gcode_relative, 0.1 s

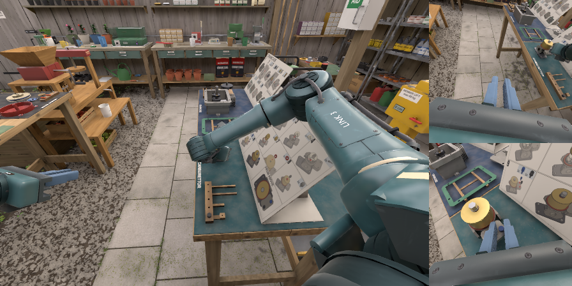R 554 -327 69, 44 -65 -61, -83 -56 0, 16. L 531 127 193, 58 -58 -57, -71 -71 0, 12. Base. Camera 105 -42 512, 69 -39 -61, -49 -87 0

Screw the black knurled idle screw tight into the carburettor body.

T1 G91 G1 X-1.3 Y1.9 Z4.9 A0.0 B0.0 C0.0 S24.0
